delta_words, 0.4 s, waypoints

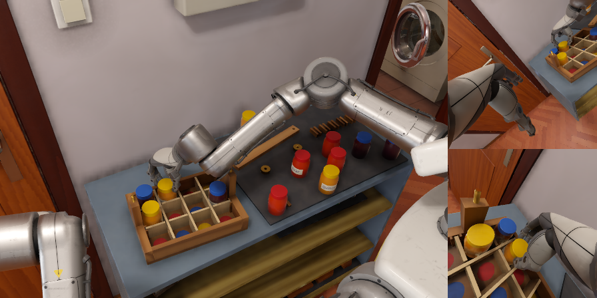R -155 846 771, 0 100 0, -82 0 57, 42, tips 14 20 134, 26 78 135, 7 78 135, -11 46 60. L -316 679 426, 0 100 0, 35 0 -94, 104, tips 9 10 133, 25 -112 135, 7 -113 135, -11 -113 131. Base. Camera 944, 1 68 74, 100 -2 0

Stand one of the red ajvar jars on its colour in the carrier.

R right 1 down 2 open 19t499491499i499509501m500508500r500501500 L right 0 B500500500
